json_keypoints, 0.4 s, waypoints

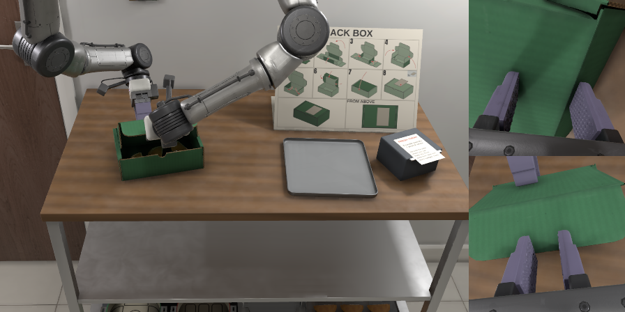R -9 47 169, 75 -21 -62, -27 -96 0, 26. L 158 30 91, -68 19 -71, 68 -19 -71, 57. Base. Camera -1000 464 903, 67 -42 -61, -52 -86 2
{"right": {"points": [-100.0, 72.3, 243.6, -3.3, 69.5, 168.9, -15.7, 24.9, 168.8]}, "left": {"points": [239.7, 7.4, 175.9, 184.1, 22.6, 63.8, 131.6, 37.3, 118.4]}, "base": [0.0, 0.0, 0.000]}

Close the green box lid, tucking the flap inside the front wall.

{"right": {"points": [-84.0, 67.9, 196.6, 12.3, 65.1, 121.3, -0.3, 20.4, 121.3]}, "left": {"points": [229.5, 10.8, 178.4, 179.3, 24.1, 63.9, 125.2, 39.5, 114.3]}}
